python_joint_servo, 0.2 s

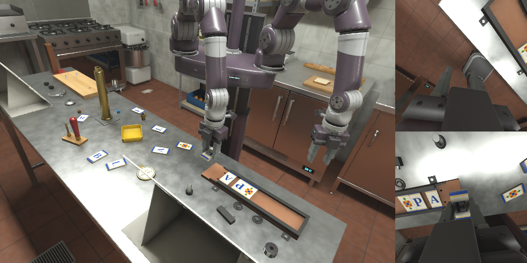R joints -39 46 33 79 1 22 59, 377 67 96, -2 0 -100, -34 -94 1, 36. L joints 45 23 51 87 -1 19 -30, 306 431 143, -1 0 -100, 25 -97 0, 43. Torso joints 915. Base. Camera 1039 242 639, -79 -27 -55, -37 93 6
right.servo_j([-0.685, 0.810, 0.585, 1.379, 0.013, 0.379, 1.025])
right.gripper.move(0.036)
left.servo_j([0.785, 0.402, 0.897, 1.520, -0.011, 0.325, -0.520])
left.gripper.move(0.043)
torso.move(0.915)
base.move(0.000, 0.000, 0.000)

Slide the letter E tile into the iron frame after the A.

right.servo_j([-0.687, 0.808, 0.585, 1.380, 0.010, 0.378, 1.029])
right.gripper.move(0.030)
left.servo_j([0.787, 0.402, 0.897, 1.521, -0.010, 0.324, -0.522])
